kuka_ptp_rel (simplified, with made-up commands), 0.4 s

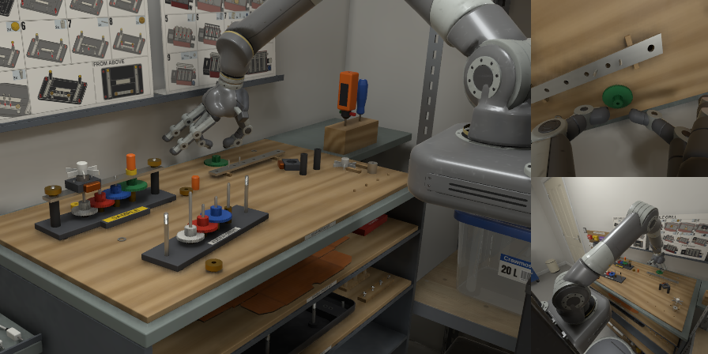R joints 27 54 28 82 -53 42 -54, 773 -126 941, 29 -9 -95, 47 88 6, 28, tips 0 -27 158, 30 124 157, 0 24 160, -30 124 157. Torso joints 835. Base. Camera -183 1071 1375, 53 -79 -32, -82 -57 4

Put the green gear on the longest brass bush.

PTP_REL {A1 -0.17, A2 0.49, A3 -0.14, A4 -0.47, A5 -0.06, A6 -0.06, A7 -0.02}
GRIP(28.0)
